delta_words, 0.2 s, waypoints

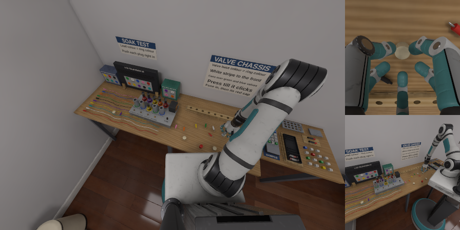R 430 849 384, -1 100 1, -27 -1 96, 41, tips 0 -29 147, 27 -9 146, 17 23 146, -17 23 146, -27 -9 147. Base. Camera 913, 0 84 55, 100 0 0

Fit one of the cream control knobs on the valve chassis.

R right 3 down 43 away 7 tipaway 0 open 1t500500500i500500500m500501500r500500500l500500500 B500500500
